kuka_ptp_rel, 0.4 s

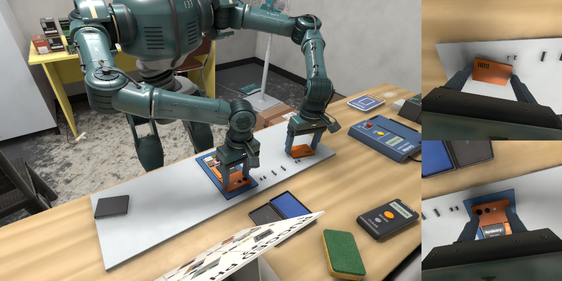R joints 77 8 -96 69 -99 78 -117, 503 -1 39, 0 0 -100, -1 -100 0, 58. L joints 80 47 -101 86 84 -72 25, 499 271 33, 0 0 -100, -27 -96 0, 88. Torso joints 404. Base. Camera 869 -296 533, -68 40 -61, 51 86 -1

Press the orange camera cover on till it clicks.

R: PTP_REL {A1 -1.20, A2 -0.69, A3 -0.48, A4 -2.06, A5 -0.41, A6 -1.11, A7 -1.11}
L: PTP_REL {A1 -0.44, A2 -0.50, A3 0.00, A4 -0.97, A5 0.07, A6 0.27, A7 -0.44}
